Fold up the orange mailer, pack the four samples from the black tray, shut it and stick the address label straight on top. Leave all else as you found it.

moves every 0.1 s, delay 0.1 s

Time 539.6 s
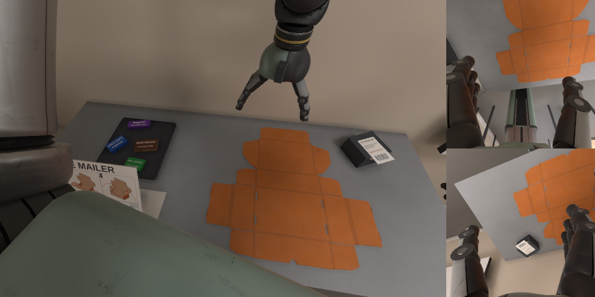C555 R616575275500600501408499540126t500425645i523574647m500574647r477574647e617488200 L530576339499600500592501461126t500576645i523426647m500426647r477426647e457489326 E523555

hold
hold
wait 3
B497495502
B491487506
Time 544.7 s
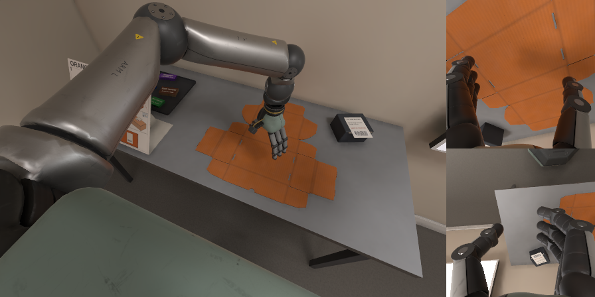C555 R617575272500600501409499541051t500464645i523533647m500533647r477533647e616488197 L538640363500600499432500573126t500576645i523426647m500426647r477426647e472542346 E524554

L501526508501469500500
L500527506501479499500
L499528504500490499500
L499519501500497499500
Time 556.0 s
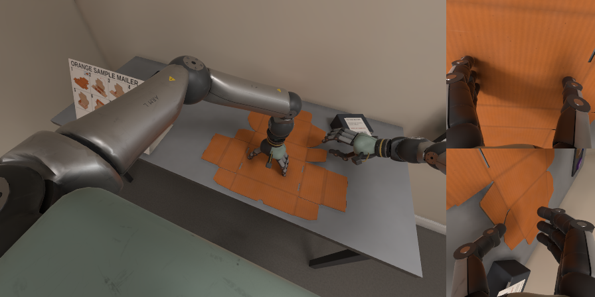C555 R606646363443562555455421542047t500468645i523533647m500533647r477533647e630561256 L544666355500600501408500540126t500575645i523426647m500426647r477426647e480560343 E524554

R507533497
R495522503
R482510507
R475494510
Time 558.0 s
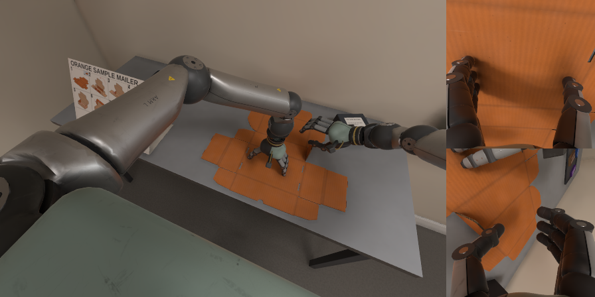C555 R583637368444563554454422542047t500467645i523532647m500532647r477532647e628557261 L544667355500600501408500540126t500575645i523426647m500426646r477426647e480560343 E524554

R523505463498498498500t500511500i500489500m500489500r500489500
R523506462498497498500t500512500i500488500m500488500r500488500
R523506461497497498500t500503500i500499500m500499500r500499500 Lr500501500
R523506461497497498500t500513496i500493498m500493498r500493498
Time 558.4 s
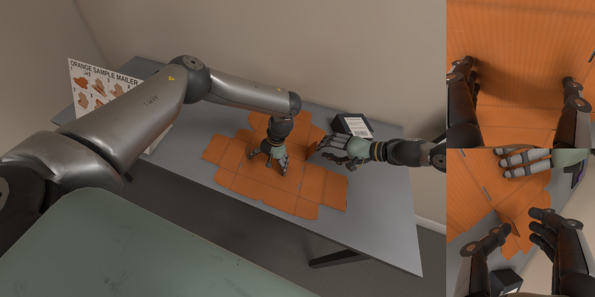C555 R593639351444566550450425543023t500478645i523519647m500519647r477519647e635553249 L544666355500600501408500540126t500575645i523426647m500426647r477426646e480560343 E524554

R522505463498498498500t500502500i500498500m500498500r500498500
R523507464498498498500t500504500i500496500m500496500r500496500 Lt500483506
R523509468498497498500t500502500i500499500m500499500r500499500e506495484 Li500511503
R525514472498498498500t500515494i500492497m500492497r500492497 Lr500501501
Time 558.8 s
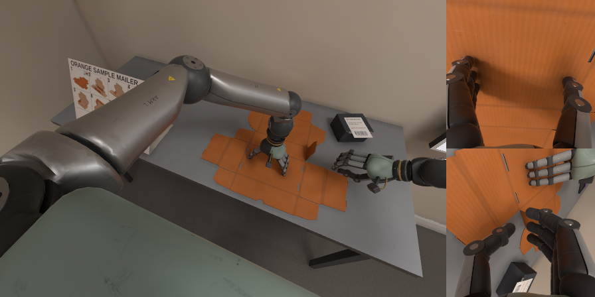C555 R603642335445569546446428544015t500483644i523516646m500516646r477516646e639551236 L544666355500600500408500540126t500575645i523426647m500426647r477426646e480560343 E524554

R528520476t500501500i500498500m500498500r500498500
R529527479t500505498i500497499m500497499r500497499
R527530485t500494503i500503502m500503502r500503502e499517500
R521532490t500501500i500500501m500500501r500500501e497519504 Lm500504502
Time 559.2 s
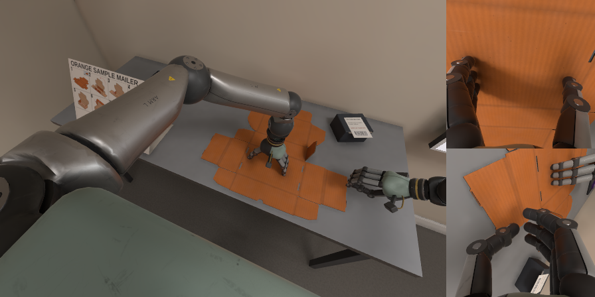C555 R616652325445571545445429544005t500489642i523512645m500512645r477512645e640553231 L544666355500600501408500540126t500576645i523426646m500427647r477426647e480560343 E524554

R510531495t500508497i500496499m500496499r500496499 Li500510504
R497523501t500496502i500501501m500501501r500501501
R488511505i500502501m500502501r500502501
R486502506t500493503 Lm500504501
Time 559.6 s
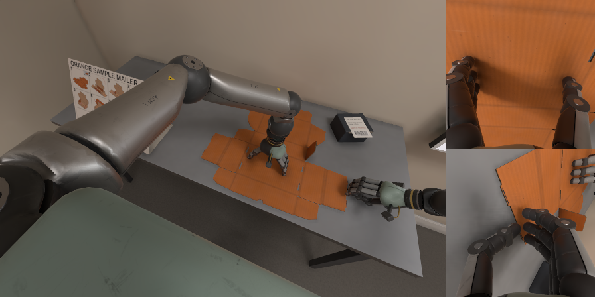C555 R618663324445571545445429544005t500490643i523512646m500512646r477512646e639560233 L544666355500600501408500540126t500575645i523426647m500426647r477426647e479560343 E524554

R490499505i500501500m500501500r500501500
Rt500498501 Lt500483505
hold
R495501502t500499501
Lm500503501
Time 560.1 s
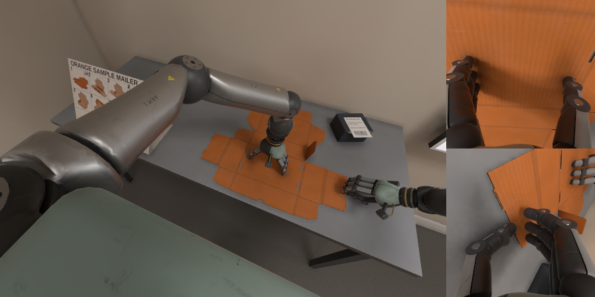C555 R616663325446571545444430544011t500485645i523514647m500514647r477514647e639560234 L544666356500600501408500540126t500575645i523426647m500427647r477426647e479560344 E524554

Li500509503
R495497502t500499501
R495491503
R493483504
R490474505 Lt500484505r500501500
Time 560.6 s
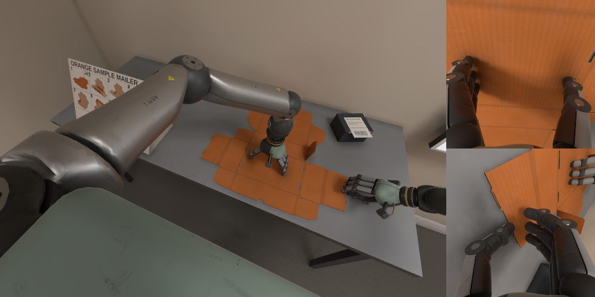C555 R616661325446571544444430544015t500481646i523514647m500514647r477514647e639559233 L544666355500600500408500540126t500575645i523426647m500426646r477426647e479560343 E524554

R484471507t500505498 Lr500501500
R479474509t500507498 Lr500501500
R473478511t500509497 Lr500500501
R468483514t500509497
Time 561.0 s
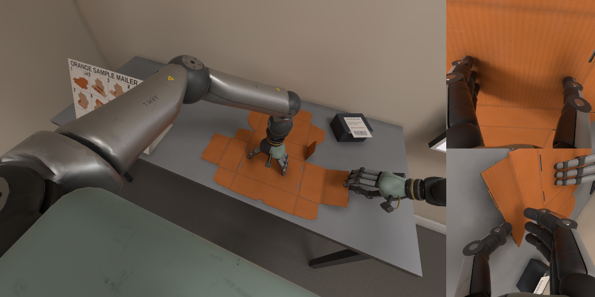C555 R611649327447572545444430545017t500479646i523514647m500514647r477514647e640553230 L544666356500600500408500540126t500576645i523426647m500426647r477426646e479560344 E524554

R472491512t500508498
R485499507
R500500501501496502500t500499502i500497500m500497500r500497500 Lr500500499
R514498494502491503500t500497502i500499500m500499500r500499500e499496507 Lm500503501
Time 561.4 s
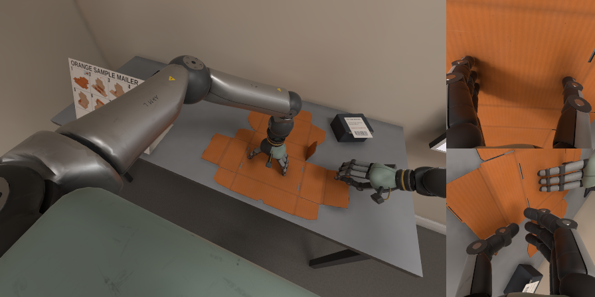C555 R604646330446571544444430544007t500489643i523514647m500514647r477514647e640553232 L544666355500600501408500540126t500575645i523426647m500426646r477426647e480560343 E524554

R521498491502487504500t500505499i500496499m500496499r500496499 Lm500503502
R521499491502486505500t500499501i500499500m500499500r500499500 Lr500501500
R522503491503487505500t500502499i500498499m500498499r500498499 Lm500503502
R525512489502491504500t500511495i500494498m500494498r500494498
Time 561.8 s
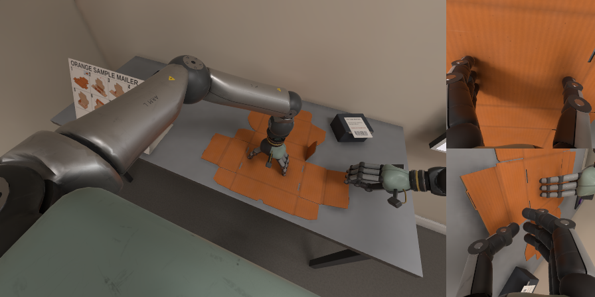C555 R612645327433566535442425530004t500489644i523511646m500511646r477511646e639553237 L544666355500600501408500540126t500575645i523426647m500426647r477426646e480560343 E524554

R524520489501495503500t500499500i500501500m500501500r500501500 Lt500485505
R523528489501498502500t500505498i500497499m500497499r500497499 Lr500501501
R516531493t500511495i500494498m500493498r500494498 Lm500503501
R507533497500500501500t500514493i500492497m500492497r500492497
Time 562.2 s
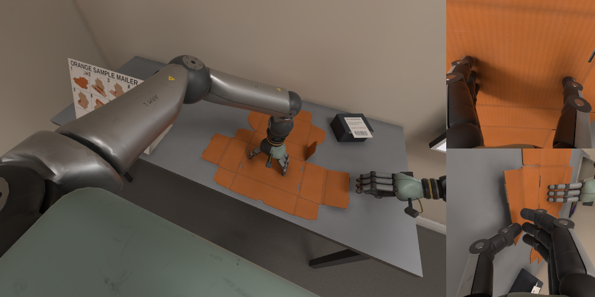C555 R621653322428562532443422525000t500492643i523509645m500510646r477509645e637558241 L544666355500600501408500540126t500575645i523426647m500426647r477426646e480560343 E524554

R495524502t500494503i500503502m500502501r500503502 Lr500502501
R484511507m500500501
R478497510
R478487509i500502501r500502501
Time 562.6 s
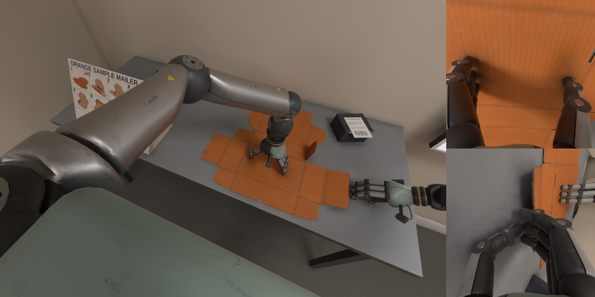C555 R620663323427561531444421524000t500493643i523507646m500510646r477507646e634566245 L544666355500600501408500540126t500575645i523426647m500426647r477426647e479560343 E524554

R476490511
R472503513r500502501
R472510512m500501500 Lm500503500
R476505510i500501500
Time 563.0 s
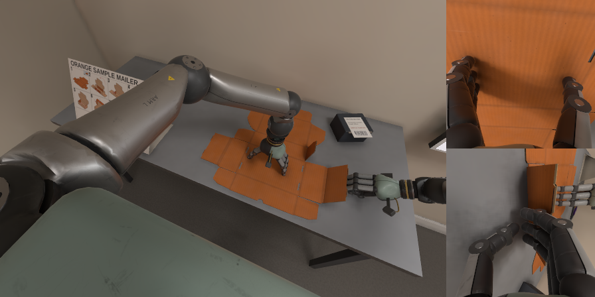C555 R611661327428561532444421524002t500489645i523509646m500509647r477509647e635565245 L544666356500600501408500540126t500575645i523426647m500426647r477426647e480560344 E524554

R482495508t500496500i500505500m500504500r500504500
R488488505i500504500r500506500 Lt500485505i500508503
R490483504i500504500e502488498
R489481505t500495500i500507500m500505500r500509500e502487498
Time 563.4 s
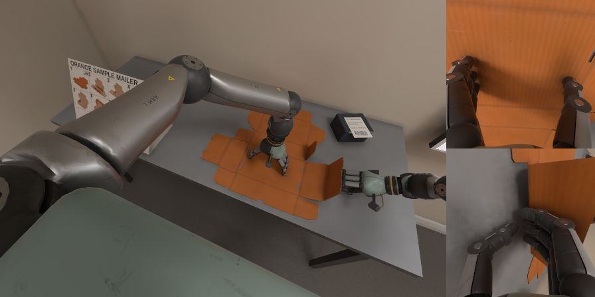C555 R603660330428561532444421525007t500487645i523511646m500512646r477511646e634565246 L544666355500600500408500540126t500575645i523426647m500426646r477426647e480560343 E524554

R487481505500500499500t500492500i500511500m500508500r500513500e503488500
R485482506t500490500i500513500m500510500r500517500 Lr500502500
R481480509499500497500t500498500i500504501m500502500r500508501 Lm500502501
R476478511498500495500t500497500i500504501m500502500r500507501 Lt500486505m500502501
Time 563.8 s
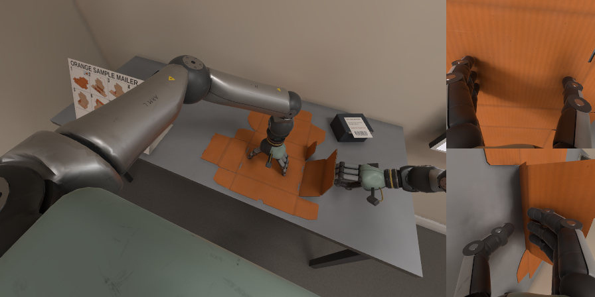C555 R597651333429562532443422525024t500478645i523522646m500520647r477523646e636558245 L544666355500600500408500540126t500575645i523426647m500426646r477426646e480560343 E524554

R479482509498500495500t500496500m500504500r500507501 Lt500486506m500502502
R489493504t500494500i500504500m500506500r500509500
R495501489t500496500i500502500m500504500r500506501
R492503467t500494500i500504500m500505500r500507500 Lt500486505r500501501
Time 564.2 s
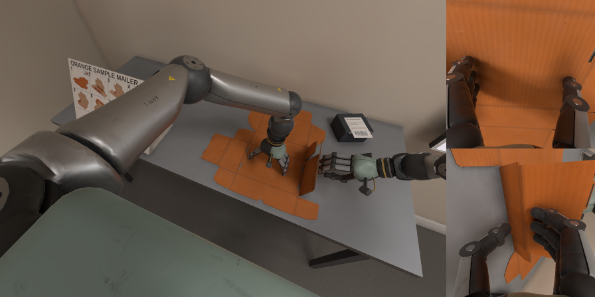C555 R590646335432567531439426527032t500475645i523525647m500524647r477529646e637554244 L544666355500600501408500540126t500575646i523426647m500426647r477426646e480560343 E524554

R488502452t500492500i500507500m500507500r500509500
R486502448t500492500i500507500m500508500r500510500e510495461
R488503452500502500500 Lt500486504
R491505462500505501500r500504500 Li500507503m500501501
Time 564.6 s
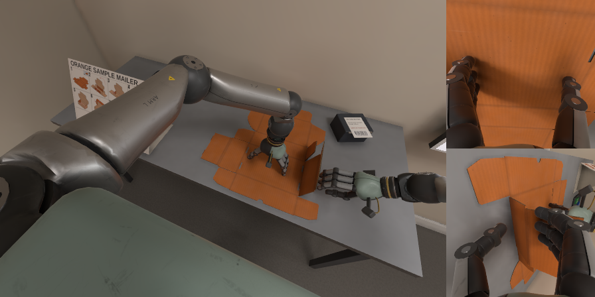C555 R586647318432567531439426527044t500468645i523530647m500530647r477536646e640553231 L544666355500600501408500540126t500575646i523427647m500426647r477426647e480560343 E524554

R496508473500510502500m500501500r500501500
R500508487501515503500r500499501 Lm500502500
R503509495502517503500r500495501 Lt500487504r500502501
R504510498502518503500r500494500
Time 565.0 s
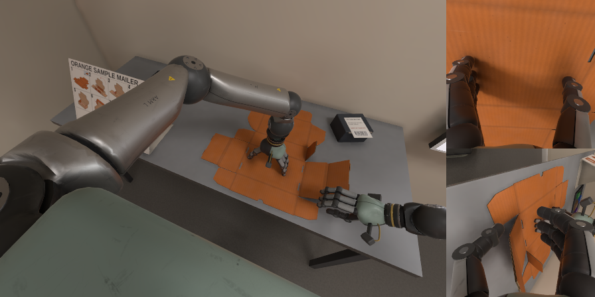C555 R584650306436565541445424535050t500466645i523533647m500533647r477539646e642555215 L544666356500600501408500540126t500575645i523426647m500426647r477426646e480560343 E524554

R503515499502514502500
R500523500501507501500 Li500507502
R495523502
R488512506
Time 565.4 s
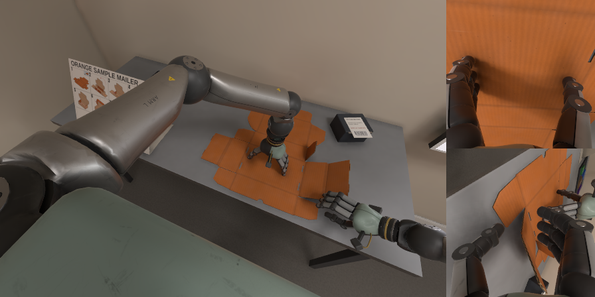C555 R586657306443562555455421542050t500465645i523533647m500533647r477534646e641560211 L544666356500600500408500540126t500576645i523426647m500426646r477426647e480560344 E524554

R487502506
R490500504
hold
hold
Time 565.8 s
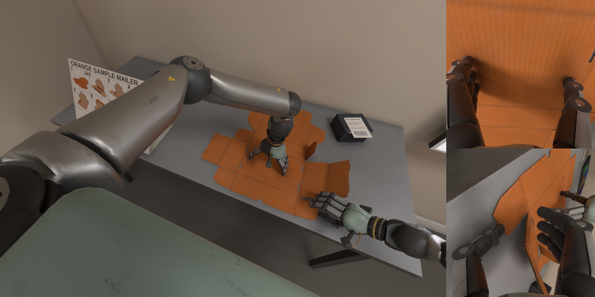C555 R582660307444562555455422543049t500466644i523533647m500533647r477533646e641562215 L544666356500600501408500540126t500576645i523426647m500426646r477426647e480560343 E524554

R496501501t500499501
hold
Lm500501501
R496498501 Lt500486505
R495491501
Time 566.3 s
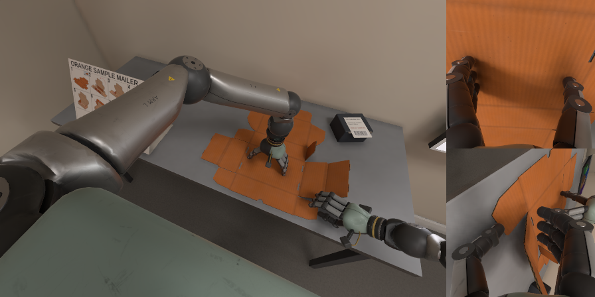C555 R582659308444562555455422543050t500465645i523533647m500533647r477533646e640562215 L544666356500600500408500540126t500576645i523426647m500426647r477426647e480560344 E524554

R493484501e501493498
R490477503e501491498
R486475505 Li500506502
R482475507t500505500
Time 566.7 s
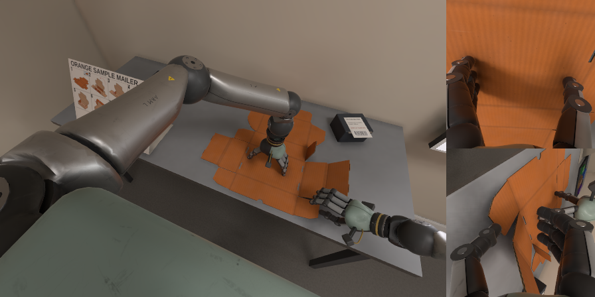C555 R580652308445563555454422543055t500460646i523533647m500533647r477533646e641559213 L544666356500600500409500540126t500576645i523426647m500426647r477426647e479560344 E524554

R477478508t500507500
R474482510t500509500
R478488510t500508499 Lr500501500
R489496506
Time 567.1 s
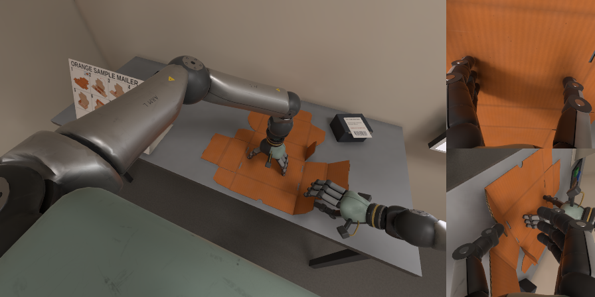C555 R572643311444563554454422543049t500467645i523533647m500533647r477533646e641557214 L544667356500600501409500541126t500576645i523426646m500426647r477426647e480560344 E524554

R506501499 Lm500501500
R525503490t500499500 Li500506503
R532511486t500498501 Lt500486505
R528525488t500497501 Li500506503
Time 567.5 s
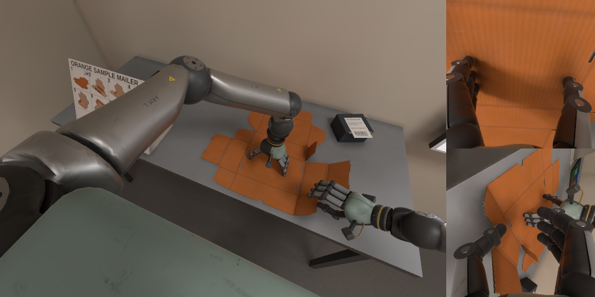C555 R578644309444562555455421543046t500469644i523533647m500533647r477533646e641557211 L544666355500600501409500541126t500575645i523426647m500426646r477426646e480560343 E524554

R517533493t500497500e500506507
R507532498
R495523502t500498500
R483511506 L498512496500500500500
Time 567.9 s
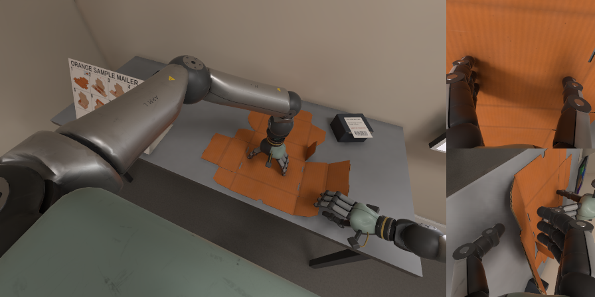C555 R584657306443562555455421542049t500466645i523533647m500533647r477533646e641559212 L544666355500600500409500541126t500575645i523426647m500426646r477426646e480560343 E524554

R476494511
R472481512 Lr500502501
R469476514 Lt500487505i500506502m500502501
R465479515
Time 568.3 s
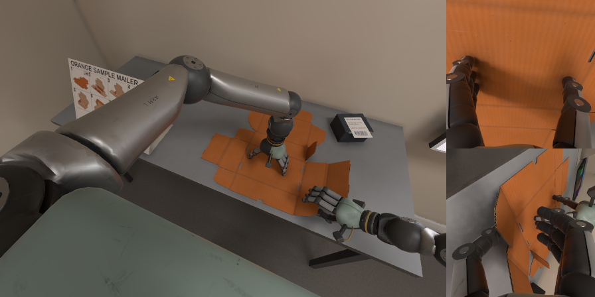C555 R572652311444562555455421542050t500465645i523533647m500533647r477533646e641561218 L544666355500600500409500540126t500575645i523426647m500426646r477426646e480560343 E524554

R461488517e497503529
R460500517e494508537
R463509516
R471515512t500501500
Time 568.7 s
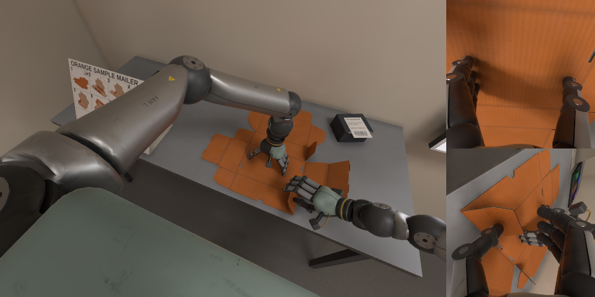C555 R558650318443562555455421543051t500464645i523533647m500533647r477533646e640562228 L544666355500600501409500540126t500575645i523426647m500426647r477426647e480560343 E524554

R481515508 Li500505502
R491508503
R498496501500499499500t500497500i500504500m500504500r500503500 L498506498t500493501i500505500m500504500r500504500
R501483502498498498500t500492500i500508500m500507500r500507500 L496496499t500492500i500507500m500507500r500507500
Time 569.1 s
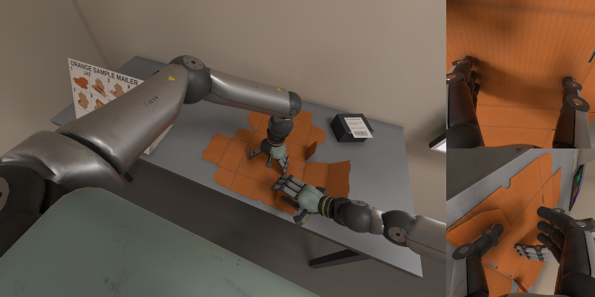C555 R551655320443562555455421543050t500465645i523533647m500533647r477533646e637568236 L544666355500600501409500540126t500575645i523426647m500426647r477426647e480560343 E524554

R502474503497498496500t500487499i500510500m500510500r500510500 L495486502t500490500i500510500m500510500r500510500
R500471502497497496500t500483499i500511500m500511500r500511500 L495478505t500490499i500510500m500511500r500510500
R499471501496497496500t500481499i500512500m500512500r500511500e502476507 L494476508500500498500t500492499i500510500m500510500r500510500
R499473502496497496500t500487500i500512500m500512500r500512500 L492481510499499496500t500493500i500510500m500510500r500511500
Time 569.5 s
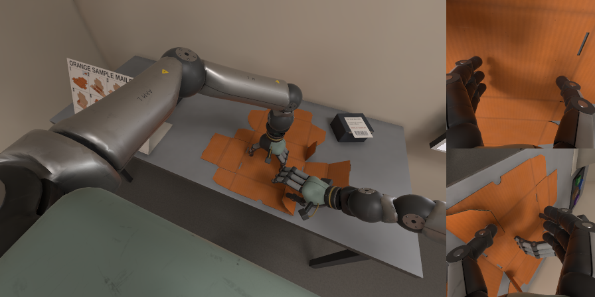C555 R551644321445567550450425544075t500452645i523544647m500544647r477544647e637561236 L542660356500600500409500541108t500564645i523438647m500438647r477438647e477557344 E524554

R500479505496497495500t500491500i500512500m500512500r500512500 L492485512498498494500t500494500i500511500m500511500r500511500
R500487508496497494500t500493501i500511500m500511500r500512500 L492488514497497493500t500494500i500511500m500511500r500511500
R501494510495497493500t500491501i500511500m500511500r500511500 L491489516497497492500t500493500i500511500m500511500r500511500
R501499511494497492500t500490501i500511500m500511500r500511500 L490490517497498492500t500492500i500511500m500511500r500511500
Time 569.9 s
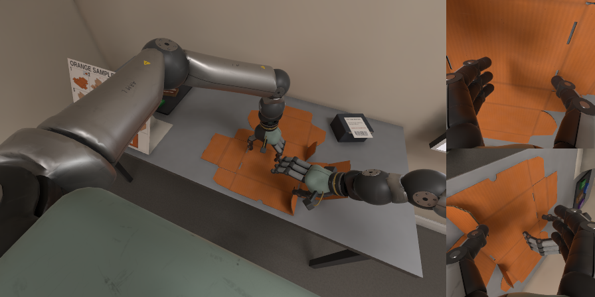C555 R552637323448574543442432546102t500439645i523559647m500559647r477559647e637553241 L540654362509600497408509537088t500557646i523451647m500451647r477451647e468554347 E524554

R501503512494496491500t500488500i500511500m500511500r500511500 L490491517497498492500t500491500i500511500m500512500r500512500
R501506513495496491500t500484498i500510500m500509500r500509500 L490491517498497492500t500491499i500511500m500511500r500511500
R502509514495496491500t500486497m500506500r500506500 L490491516498497492500t500490499i500505500m500505500r500505500
R502509514495496491500t500495499i500502500 L490491516497498492500t500490500i500504500m500504500r500504500
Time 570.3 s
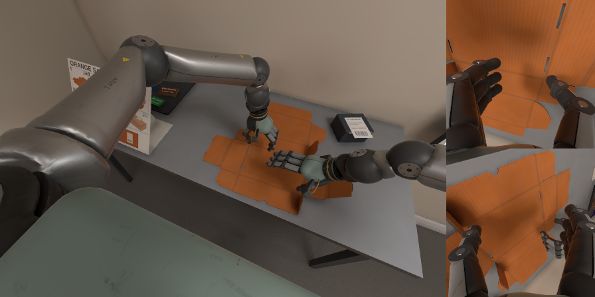C555 R553638329456583534432444548126t500425645i523573647m500573647r477573647e633548252 L536650369521598494408522533066t500548645i523464647m500464647r477465647e457553349 E524554

R502508514494497490500t500501500e479489533 L489491516497498492500t500490500r500502500e480499500
R501508514494497490500e477489533 L490491516498497492500t500499500i500501500m500501500r500501500e483498501
R501508514495496491500i500500499 L490492516498497492500t500487498i500508499m500508499r500508499
R502508514495496491500 L489493516497497492500t500499500i500501500m500501500r500501500
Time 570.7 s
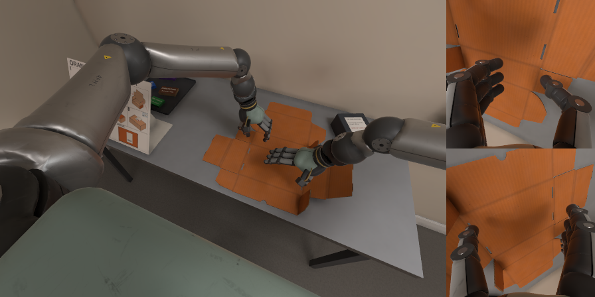C555 R554642335467591524422459548126t500424645i523574647m500574647r477574647e625544265 L532646377533594491410534528055t500540645i523466647m500466647r477467647e447552349 E524554

R502508513495497490500 L489495515497497492500t500496500r500499500
R501509513494497490500i500501500 L490496515497498492500
R502509514494496491500 L489498514498498492500
R502508514495496491500 L490499513498497492500m500499500
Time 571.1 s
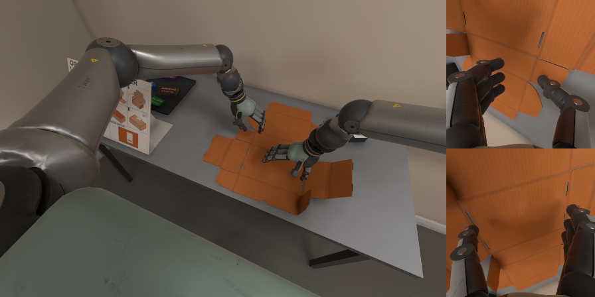C555 R556646341479597514415474547126t500424645i523574646m500574647r477574647e614542277 L528644384544589488414546523049t500535645i523467647m500468647r477468647e440554349 E524554

R502508513495496491500 L490501512498497492500
R502509513495496491500 L490502511499497492500
R502509512495497491500 L490503511499496492500
R501510510495497490500 L490504510499496492500
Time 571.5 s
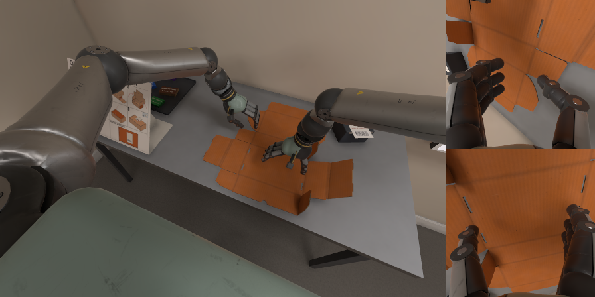C555 R557651347491599506410490543126t500424645i523574647m500574647r477574647e602542287 L524645389555583489419556518049t500535645i523467647m500467647r477467647e433558348 E524554

R501511508496497492500 L489506510499496492500
R501514506498498496500 L490507509499497492500
R502517504 L490508509499496492500
R502519501e490512505 L491508508499496492500
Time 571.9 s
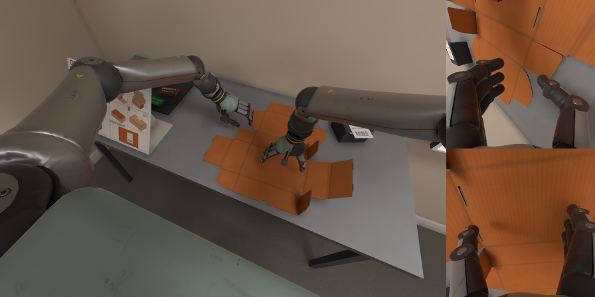C555 R558656351500600500408500540126t500424645i523574647m500574647r477574647e590545294 L520648394565575490426566513049t500535645i523467647m500467647r477467647e428563346 E524554

R501519499 L490508508499496492500
R500516499 L490508508499497492500
R500515498 L490509508499497492500
R501512499 L492508508499497493500
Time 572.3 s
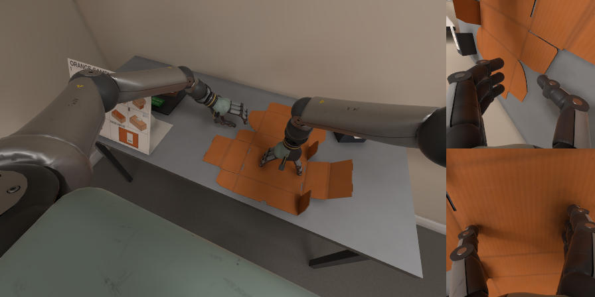C555 R558665351500600500408500540126t500424645i523574647m500574647r477574647e587550295 L516652398574567492433574507049t500535645i523467647m500467647r477467647e425569343 E524554

R501511499 L494506505500497495500
R501511499 L497504503500498497500
Rm500499500 L499502502
Rt500502501
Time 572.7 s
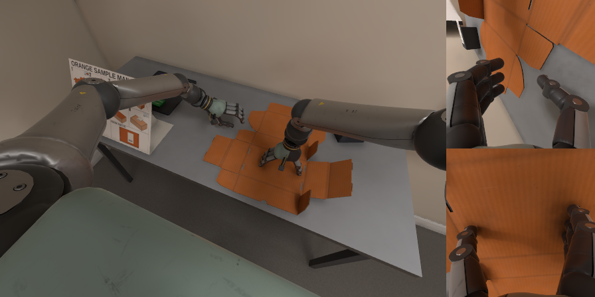C555 R558666353499600501408499540126t500423644i523574647m500574647r477574647e587552296 L514655402578562495438579505049t500535645i523467647m500467647r477467647e425573343 E524554

L501500500500500500500
R502511498
Rt500503502i500499500
Rr500499500
Rt500504502 L502500500
L503500501
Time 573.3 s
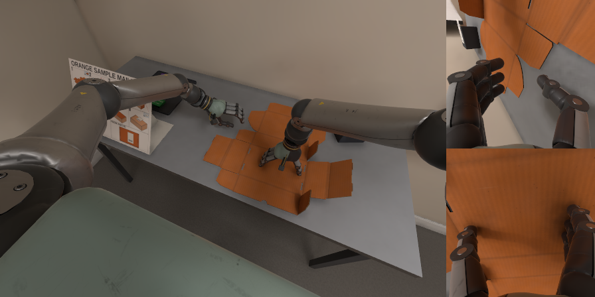C555 R558665352499600501408499540126t500423644i523574646m500574647r477574647e587552296 L514655402579562495439579504049t500535645i523467647m500467647r477467647e425573343 E524554

hold
Rt500505502
Rm500499500r500499500
hold
L501500499
L503506498500499500500
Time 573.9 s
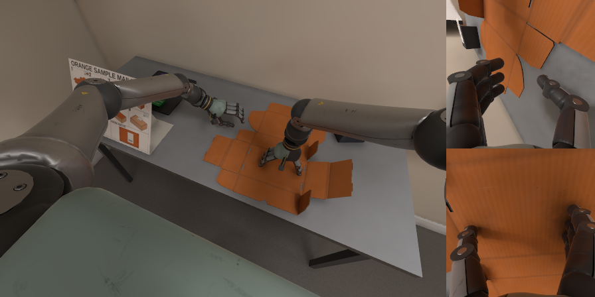C555 R558665352500600501408499540126t500423644i523574646m500574646r477574646e587552296 L514655402579562495439579504049t500535645i523467647m500467647r477467647e426573343 E524554

Rt500506502r500499501 L504513496500498500500
L504517494500498500500
Ri500498501m500498501 L504517493500498500500
Rt500506503r500498501 L509511493
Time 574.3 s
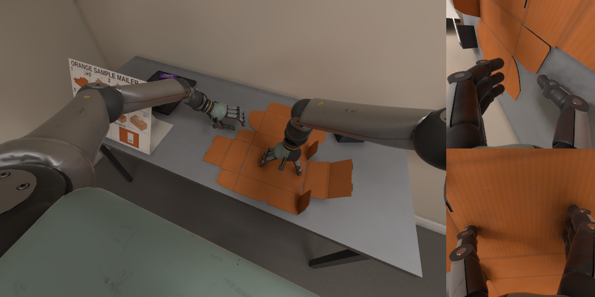C555 R558665352500600501408499540126t500423644i523575646m500575646r477575646e587552296 L515659400579562496439579503049t500535645i523467647m500467647r477467647e426576342 E524554

L515505493
L514502494t500503501
Rt500507503i500498502m500498502r500498501 L509502496t500504501
Lt500504501
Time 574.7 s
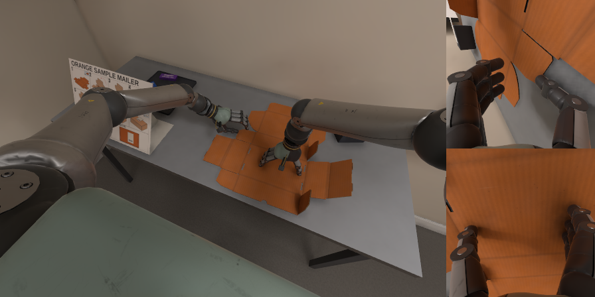C555 R558665353500600501408499540126t500423645i523575646m500574646r477574646e587552296 L520662399579562498438579503047t500532644i523467647m500467647r477467647e427578342 E524554

Lt500504501
Ri500497501 Lt500505501
Rt500507503r500498501
hold
L505499496t500505501
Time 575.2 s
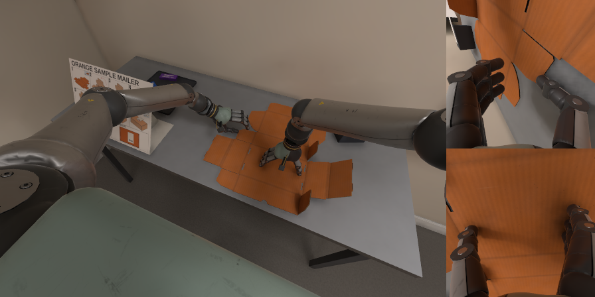C555 R559665353500600501408499540126t500424645i523574647m500574647r477574647e587552296 L520662399578562498438578503048t500533644i523467647m500467647r477467647e427578342 E524554

Rt500508503 L506494496
Rm500497500 L507485495t500504501
R501512498 L509476494
L514472491t500498501
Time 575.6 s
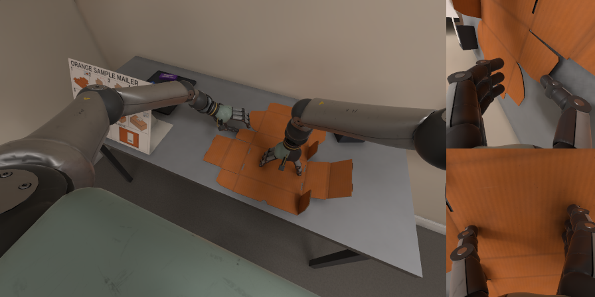C555 R558665352500600501408499540126t500424645i523574647m500574646r477574646e587552296 L521656398578562498438578503056t500541645i523467647m500467647r477467647e424576342 E524554

L519474489t500496500e498489504
L524478488t500494500
Rr500497501 L527483487t500492500
Rt500509503 L521491489t500494500
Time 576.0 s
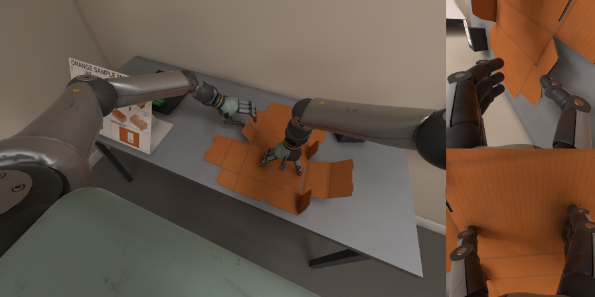C555 R559665353500600501408499540126t500423644i523574647m500574646r477574647e588552296 L527646396578562498438578503052t500537645i523467647m500467647r477467647e423571343 E524554

Ri500497500 L509499495t500497500
Rt500509504 L489503504
Rm500497502 L471506511
Rr500497502 L468517513t500502500
